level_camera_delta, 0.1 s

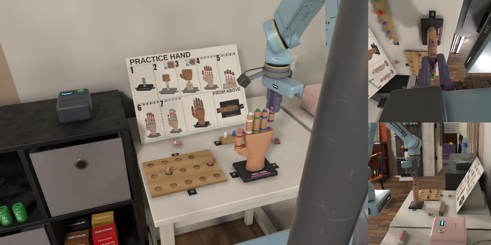R 225 391 737, -1 100 1, 50 1 -87, 13. Base. Camera 608, -2 51 86, 100 3 0

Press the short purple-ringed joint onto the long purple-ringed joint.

R500500500500500500495 B500500500
